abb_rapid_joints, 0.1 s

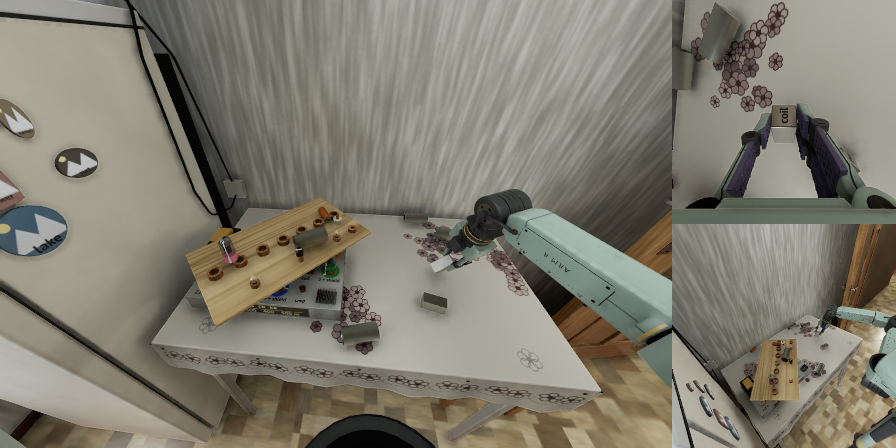R joints 72 101 -86 106 -87 71 89, 771 -130 89, 34 8 -94, -74 -59 -32, 31. Torso joints 572. Base. Head 20 38. Camera 237 30 564, 74 27 -62, 34 -94 0
MoveAbsJ [71.7,100.6,-86.5,105.8,-86.8,71.4,88.5], vmax, fine, tool0;
g_MoveTo 30.8;
Set_torso [572.1];
Set_base [0.0,0.0,0.0];
Set_head [20.1,38.0];

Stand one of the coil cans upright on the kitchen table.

MoveAbsJ [70.2,101.8,-87.2,108.0,-92.1,68.9,86.4], vmax, fine, tool0;
g_MoveTo 20.5;
Set_base [0.0,0.1,0.0];
